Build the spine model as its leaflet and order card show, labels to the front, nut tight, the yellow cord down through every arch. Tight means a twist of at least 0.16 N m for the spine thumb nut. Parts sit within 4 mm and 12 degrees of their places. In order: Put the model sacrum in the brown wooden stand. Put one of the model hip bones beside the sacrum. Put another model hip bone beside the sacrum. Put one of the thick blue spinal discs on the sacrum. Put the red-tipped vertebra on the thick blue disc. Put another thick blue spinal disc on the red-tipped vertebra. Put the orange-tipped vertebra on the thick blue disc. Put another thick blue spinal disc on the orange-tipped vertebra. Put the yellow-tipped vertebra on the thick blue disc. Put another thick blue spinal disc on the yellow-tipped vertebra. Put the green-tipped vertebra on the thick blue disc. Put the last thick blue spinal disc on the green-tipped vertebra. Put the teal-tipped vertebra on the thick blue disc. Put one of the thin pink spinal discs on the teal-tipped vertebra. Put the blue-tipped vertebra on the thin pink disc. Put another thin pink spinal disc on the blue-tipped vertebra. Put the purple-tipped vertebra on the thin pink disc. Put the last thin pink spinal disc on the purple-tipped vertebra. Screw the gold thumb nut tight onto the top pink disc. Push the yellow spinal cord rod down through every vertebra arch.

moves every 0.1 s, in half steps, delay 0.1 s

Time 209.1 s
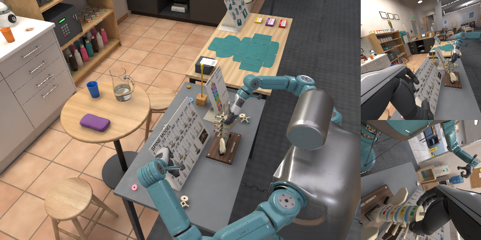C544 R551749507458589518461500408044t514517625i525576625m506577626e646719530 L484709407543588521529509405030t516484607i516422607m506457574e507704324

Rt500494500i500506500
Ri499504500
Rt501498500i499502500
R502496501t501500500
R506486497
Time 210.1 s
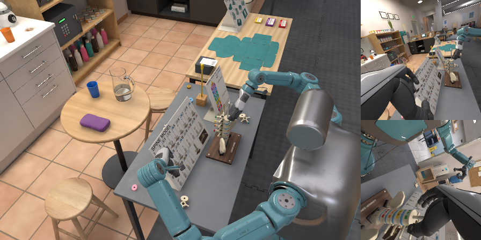C544 R559738507464591519455501411055t515512625i524582625m506582626e651714530 L484709407543588521529509405030t516484607i516422607m506457574e507704324

R573448554485538478500
R569452566483542477500
R556458563484536480500
R542466551488528484500e518480496
R528478536491520491500e515486497
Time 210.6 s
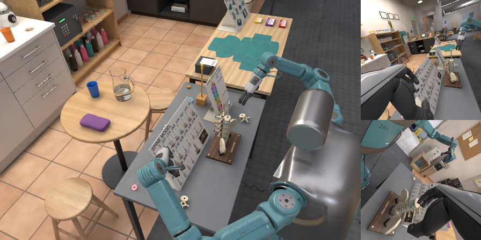C544 R575727521485598515431500428055t515512625i524582625m506582626e661709529 L484709407543588521529509405030t516484607i516422607m506457574e507704324

R516488520494512494500e505492498
R506494510e500498500
Re500496500
hold
hold
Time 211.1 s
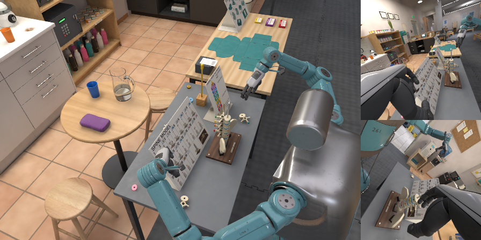C544 R578724525489599512425500434055t515512625i524582625m506582626e662707529 L484709407543588521529509405030t516484607i516422607m506457574e507704324

Ri500501500
Rt500496500i499505501m500493498
Rt500488501i496513501m499474484
Rt500481500i495516500m499464465
Rt500481498i494514498m500473458
Ri495511497m501488468
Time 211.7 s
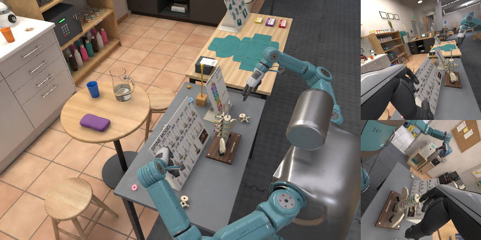C544 R578724525489599512425500433061t515500626i520595627m505555608e662706529 L484709407543588521529509405030t516484607i516422607m506457574e506704324

Rm501499486
Rm500499493
hold
Rt500503501i500491502
Rt500509502i500488502
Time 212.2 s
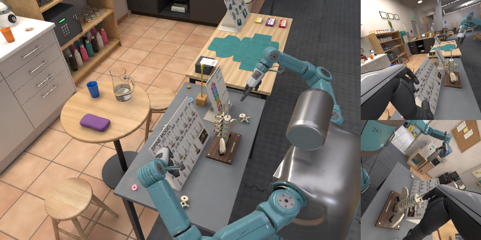C544 R578724525489599512425500433072t515488623i515606624m506544575e662706529 L484709407543588521529509405030t516484607i516422607m506457574e506704324

R500498500t500511501i500487501
Rt500512500i500488493
Rt500509497i500489488
Rt500509492i501489483
Rt501512484i501490488
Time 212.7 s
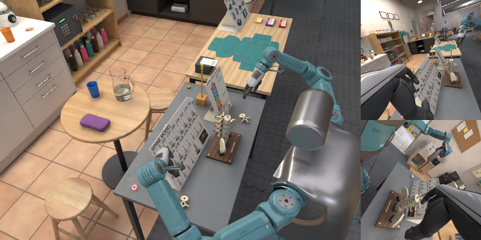C544 R578724525489599512425500433045t515503624i516584619m506543574e662706529 L484709407543588521529509405030t516484607i516422607m506457574e507704324

Rt500510485i500497494
Rt500508491i499501500 B501496504
Rt499501499i500497499 B502488511
Rt500500499i500498500 B504479519
Ri500499499 B506472526
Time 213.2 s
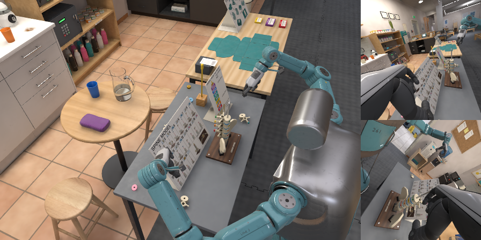C544 R577724526489599512426500432028t516517608i516577608m506543574e661706531 L485709406543588522530509405030t516484607i516422607m506457574e509704324

Rt500503498i500498499m500500499 B508465533
Rt500500499i500499500m500501500 B510457540
Rt500501499 B511451545
Rt501501500i500501501 B512446550
B514442554
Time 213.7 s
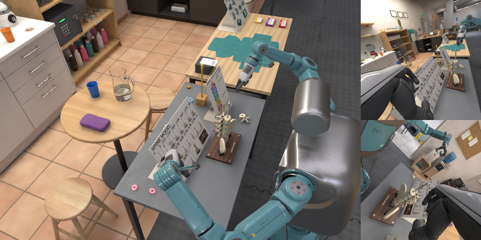C544 R568724538487599511436500423026t516517607i516574607m506544574e651706554 L493709407539588528543509410030t516484607i516422607m506457574e528704328

B515439558
B516436561
B516434562
B516434562
B516434562
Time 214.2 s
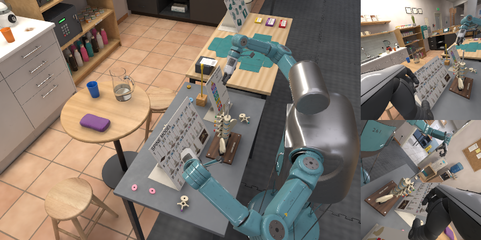C544 R550724554485599507455500411025t517519607i517575608m506544574e627706589 L506709409532588536562509422030t516484607i516422607m506457574e558704340

B516436561
B515438558
B514442555
B513446551
B512451546
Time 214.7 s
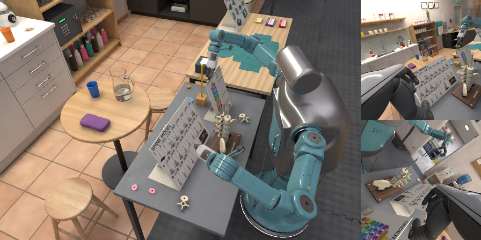C544 R526724566484599503479500402025t517519607i517575608m506544574e589706621 L520709415522588542579509440030t516484607i516422607m506457574e589704363

B510457540
B508464534
B506471527
B504479520
B502487512
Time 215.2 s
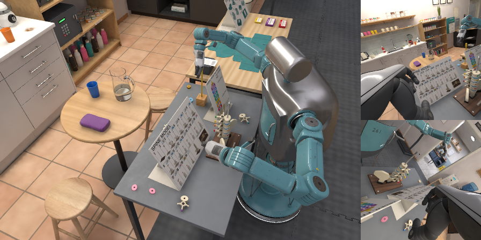C544 R513724570484599501492500400025t517519607i517575608m506544574e571706631 L526709420516588545586509451030t516484607i516422607m506457574e599704375

hold
hold
hold
hold
hold
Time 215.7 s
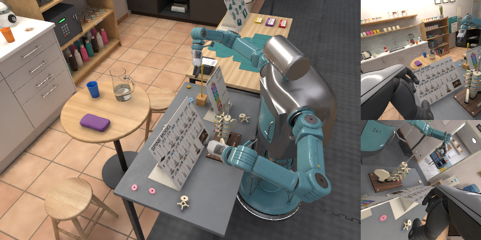C544 R511724570483599501494500400025t517519607i517575608m506544574e568706633 L527709420516588545587509452030t516484607i516422607m506457574e601704377

hold
hold
R497510510499504497500
R494522522499510493500
R490542543499520486500
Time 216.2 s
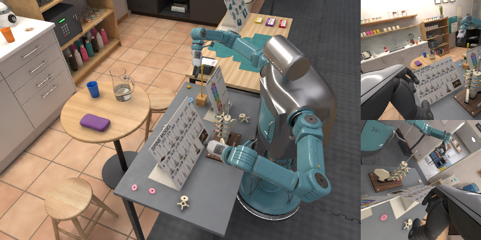C544 R510726572485599501492500400025t517519607i517575608m506544574e568707633 L527709420516588545587509452030t516484607i516422607m506457574e601704377

R486562558496528482500
R484580574494536478500
R485592581491540475500
R486600582491542475500
R486604579490540476500
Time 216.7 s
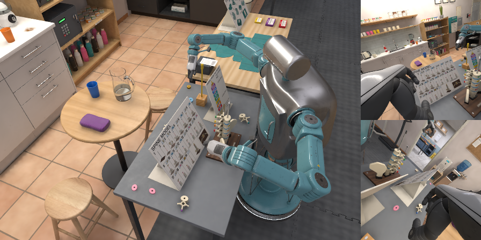C544 R507748591507600496459499409025t517519607i517575608m506544574e577712638 L527709421516588545587509452030t516484607i516422607m506457574e601704377

R488608576488540477500
R486610570485540478500
R484612565484540480500
R482614561483538481500e484528488
R484612553485536482500
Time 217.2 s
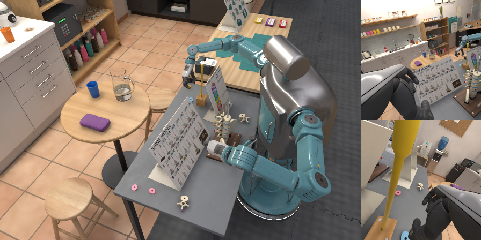C544 R504774607522595479432499427025t517519607i517575608m506544574e578717638 L527709421516588545587509452030t516484607i516422607m506457574e601704377

R485602542487532486500
R493586526491522492500
R498566512493514496500
R501542503497508498500
R503524499
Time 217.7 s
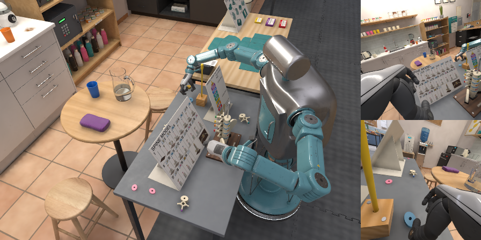C544 R502797615525590464417500444025t517519607i517575608m506544574e572728633 L527709421516588545587509452030t516484607i516422607m506457574e601704377

R502510497
R501506498
hold
hold
hold
R506512494500504500500
